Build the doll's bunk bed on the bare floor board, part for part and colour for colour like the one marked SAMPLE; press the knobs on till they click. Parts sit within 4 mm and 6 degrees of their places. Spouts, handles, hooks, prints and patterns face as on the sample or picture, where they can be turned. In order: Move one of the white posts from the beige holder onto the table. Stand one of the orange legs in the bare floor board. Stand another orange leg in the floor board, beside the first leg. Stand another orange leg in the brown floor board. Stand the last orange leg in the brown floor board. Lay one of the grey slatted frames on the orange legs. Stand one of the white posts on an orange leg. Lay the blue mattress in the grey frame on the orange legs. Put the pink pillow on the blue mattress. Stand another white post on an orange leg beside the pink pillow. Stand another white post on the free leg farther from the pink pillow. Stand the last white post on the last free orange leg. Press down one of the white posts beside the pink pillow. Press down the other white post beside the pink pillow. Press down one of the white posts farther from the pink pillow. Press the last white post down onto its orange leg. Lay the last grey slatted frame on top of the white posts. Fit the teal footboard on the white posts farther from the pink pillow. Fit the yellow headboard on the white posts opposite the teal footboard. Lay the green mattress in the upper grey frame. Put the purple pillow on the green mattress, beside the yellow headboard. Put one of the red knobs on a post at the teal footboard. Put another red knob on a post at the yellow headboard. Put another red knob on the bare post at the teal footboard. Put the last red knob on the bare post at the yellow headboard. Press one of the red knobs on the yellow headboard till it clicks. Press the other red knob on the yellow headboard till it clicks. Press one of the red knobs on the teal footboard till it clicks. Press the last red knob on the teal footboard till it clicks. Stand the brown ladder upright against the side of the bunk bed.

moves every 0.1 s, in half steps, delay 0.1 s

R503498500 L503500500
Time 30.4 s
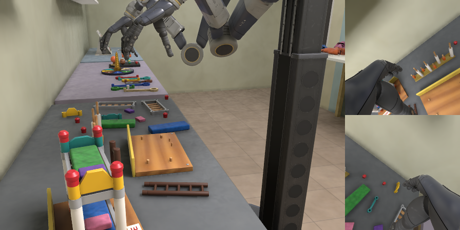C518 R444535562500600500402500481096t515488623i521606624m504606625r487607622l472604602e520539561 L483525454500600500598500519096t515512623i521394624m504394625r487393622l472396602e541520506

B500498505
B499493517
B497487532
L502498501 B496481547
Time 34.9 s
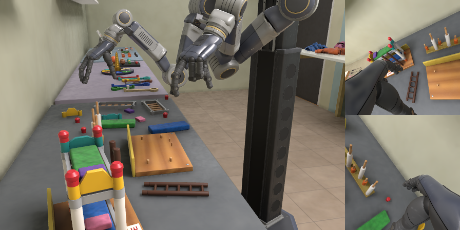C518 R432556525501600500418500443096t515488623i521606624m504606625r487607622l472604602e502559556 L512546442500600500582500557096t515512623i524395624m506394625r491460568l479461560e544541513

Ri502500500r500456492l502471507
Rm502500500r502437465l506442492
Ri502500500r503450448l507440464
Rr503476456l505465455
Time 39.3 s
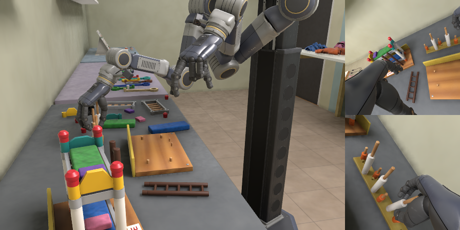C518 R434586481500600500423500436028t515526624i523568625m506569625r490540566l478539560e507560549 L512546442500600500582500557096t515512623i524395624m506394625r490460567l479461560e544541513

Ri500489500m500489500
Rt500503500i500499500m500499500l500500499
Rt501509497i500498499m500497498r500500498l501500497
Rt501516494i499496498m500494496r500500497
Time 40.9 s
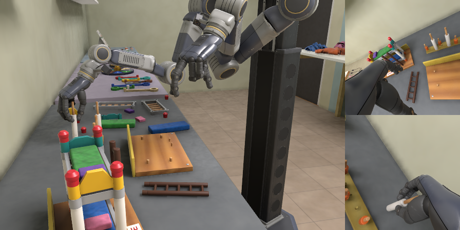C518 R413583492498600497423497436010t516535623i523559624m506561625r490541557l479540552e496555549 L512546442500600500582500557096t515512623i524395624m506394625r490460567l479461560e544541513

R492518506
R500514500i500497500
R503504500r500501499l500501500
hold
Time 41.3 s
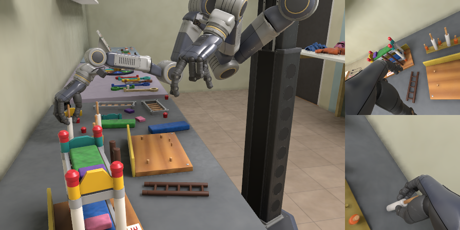C518 R410586493497600497423496436010t516535623i523559624m506561625r490542556l478541551e496555549 L512546442500600500582500557096t515512623i524395624m506394625r490460567l479461560e544541513

hold
hold
hold
R503500500498500499500
R504502498497500495500
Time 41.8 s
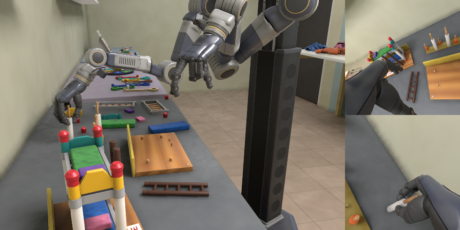C518 R410586493498600497423496436010t516535623i523559625m506561625r490543556l478542551e496555549 L512546442500600500582500557096t515512623i524395624m506394625r490460567l479461560e544541513

R501506498
R501508498500500497500
R503506500
hold
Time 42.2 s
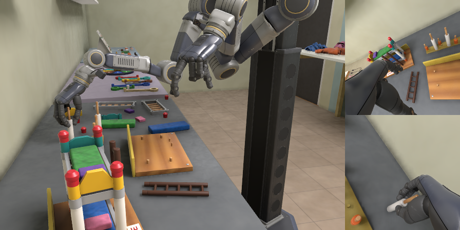C518 R410588493501600496423498436010t516535623i523559625m506561625r490543556l478542551e496554549 L512546442500600500582500557096t515512623i524395624m506394625r490460567l479461560e544541513

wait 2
Rt499505499i500499500m500497499
Rt501500500i500499500m500499500
Rt500499500i500502500m500501500
Rt500497500i500503500m500503500
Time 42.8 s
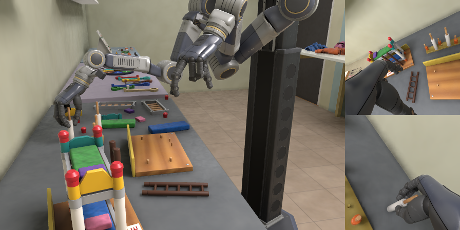C518 R411588493500600496423498436011t516534624i523559625m506562625r490543556l478542551e496554549 L512546442500600500582500557096t515512623i524395624m506394625r490460567l479461560e544541513

Rt500497500i500505500m500504500
Rt500497500m500504500
Rt500497500i500504500m500502500r500498502l500499501
Rt500497500i500503500r500498506l501498505
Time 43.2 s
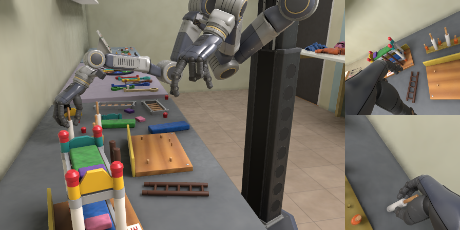C518 R411588493501600496423498436019t516531624i523564625m506566625r490543556l478542551e496554549 L512546442500600500582500557096t515512623i524395624m506394625r490460567l479461560e544541513

Rt499497500r500499505l500499504
Rr500499503l501498504
R502488501i500501500m500501500r500500505l501499504
R502472501l501499504
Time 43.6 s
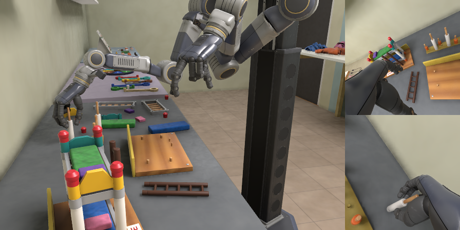C518 R411588493501600496423498436024t515528624i523566625m506566625r490541561l478540556e496554549 L512546442500600500582500557096t515512623i524395624m506394625r490460567l479461560e544541513

R503448500r500500504
R506422500r500500502
R510410498503500503500l500500501
R520418496506500505500
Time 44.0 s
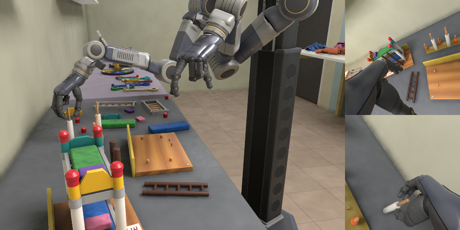C518 R411578493500600496423498436025t515527624i523567625m506567625r490540565l479539559e494553548 L512546442500600500582500557096t515512623i524395624m506394625r490460567l479461560e544541513

R533444492512500508500t500498500i500501500
R548480491516500512500
R560516489519500514500
R571546485522500517500
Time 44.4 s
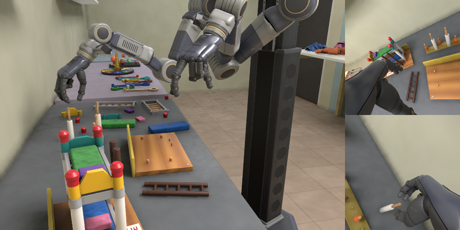C518 R417566492494600504423498436026t515526624i523567625m506567625r490540566l479539560e494553546 L512546442500600500582500557096t515512623i524395624m506394625r490460567l479461560e544541513

R571562485524500518500
R560566486521500516500
R542560489515500510500
R522548496
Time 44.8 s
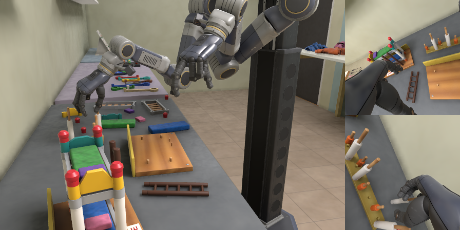C518 R432579489481596522423499436027t515525624i523568625m506567625r490540566l479539560e508561550 L512546442500600500582500557096t515512623i524395624m506394625r490460567l479461560e544541513

R507532501
R502514501
hold
hold
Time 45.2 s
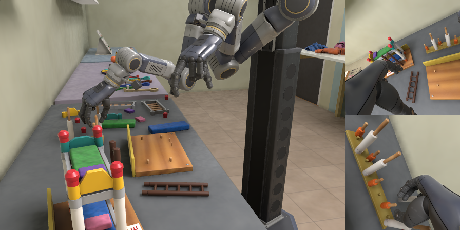C518 R433585489480595523423499436027t515525624i523568625m506567625r490540566l479539560e509561552 L512546442500600500582500557096t515512623i524395624m506394625r490460567l479461560e544541513

R502514501
R502534501503500500500
R502548501
R502550501500498500500
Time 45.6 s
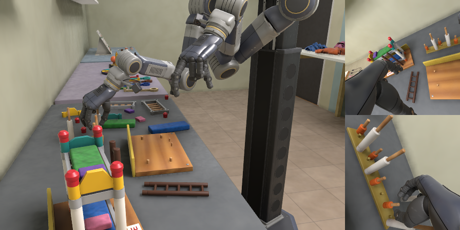C518 R433590489480595524423500436027t515525624i523568625m506567625r490540566l479539560e510562552 L512546442500600500582500557096t515512623i524395624m506394625r490460567l479461560e544541513

R503542503
R503530503500500500500
R502514501
hold
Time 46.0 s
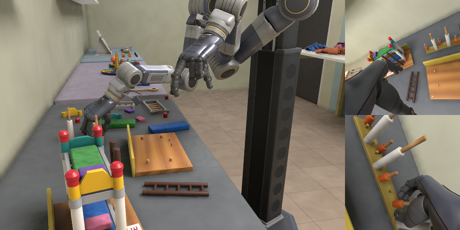C518 R433599490480595524423501436027t515525624i523568625m506567625r490540566l479539560e512563554 L512546442500600500582500557096t515512623i524395624m506394625r490460567l479461560e544541513

hold
Rt500503500i500497500m500496500
Rt500509500i500491500
Ri500496500m501496500
Rt500503500i500496500m501495500
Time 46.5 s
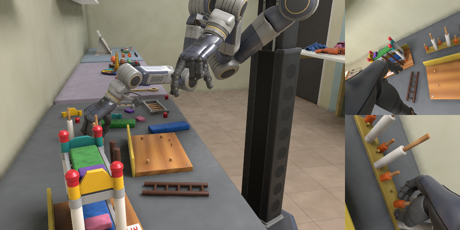C518 R433599490480595524424500436018t515530624i524563625m506564625r490540566l479539560e512563554 L512546442500600500582500557096t515512623i524395624m506394625r490460567l479461560e544541513

Rt500503500i500497500
Rt501502499i500498499m500499499
Rt501509498i499496499m499498499r500500497l501500498
Rt501509497m499498498
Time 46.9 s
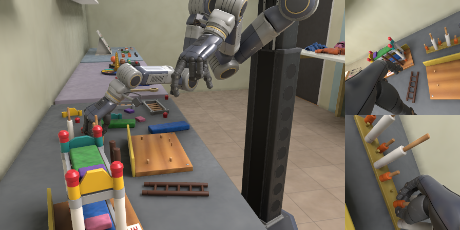C518 R433599490480595524424500436013t515533624i524560625m507562625r490540566l479539560e512563554 L512546442500600500582500557096t515512623i524395624m506394625r490460567l479461560e544541513

R503496500m500496499r500500497l501500497
R503480500i500496499r500500497l501500497
R506464500i500495499r500500497
R518450500500494500500m500495498r500500497l500500498
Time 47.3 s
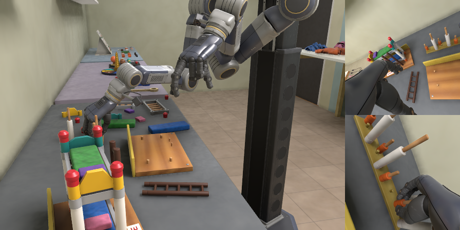C518 R433597490480595524423500436011t515535623i523560625m506562625r490540563l479539557e512563554 L512546442500600500582500557096t515512623i524395624m506394625r490460567l479461560e544541513

R540446500500488500500t500507498r500500497l500500498
R567454502499480502500
R591462502499474502500t500509498i499495499m499495498r500501497l500501498
R602466501500470500500t500511497i499495498m499494498l500501498
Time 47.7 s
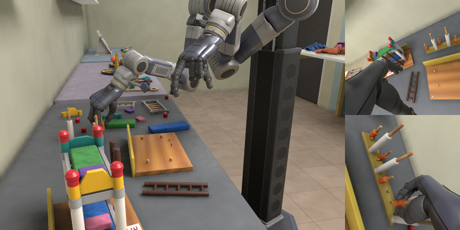C518 R441587489478595522429500429011t515534623i524559625m507561625r490540559l479539554e515564556 L512546442500600500582500557096t515512623i524395624m506394625r490460567l479461560e544541513

R604468503500470500500t500512497
R598480503500472500500i499494498m500493497r499501499l500501499
R588496502500474500500l500501499
R565524501500480500500r499501499
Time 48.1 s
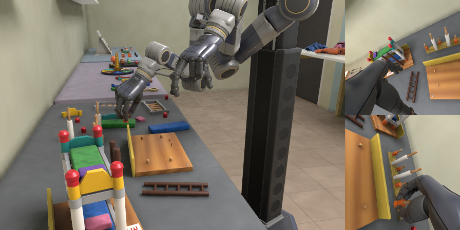C518 R463581490473595516447498415010t515535624i524558625m506561625r490541557l479540552e524567564 L512546442500600500582500557096t515512623i524395624m506394625r490460567l479461560e544541513

R543546500498486499500
R523552501
R509544502
R502526501
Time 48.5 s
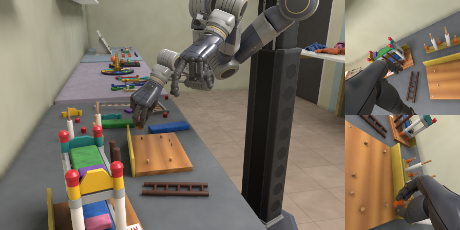C518 R473590490472595512456498410010t515535624i524558625m506561625r490542556l478541551e532567572 L512546442500600500582500557096t515512623i524395624m506394625r490460567l479461560e544541513

R500510500
hold
hold
hold
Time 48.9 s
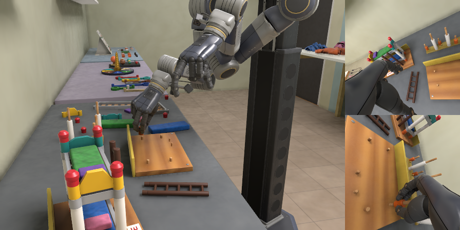C518 R473592490472595512456498410010t515535624i524558625m506561625r490542556l478541551e533567572 L512546442500600500582500557096t515512623i524395624m506394625r490460567l479461560e544541513

R500502503495500490500
R499504504491500479500
R500506503493500483500
R502508501
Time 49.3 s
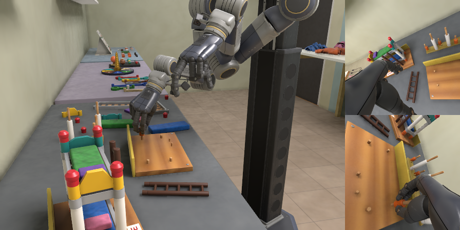C518 R473593490481598508456499410010t515535624i524558625m506561625r490542556l478541551e532567571 L512546442500600500582500557096t515512623i524395624m506394625r490460567l479461560e544541513

R503512500
R502514501
R502516501
R502514501
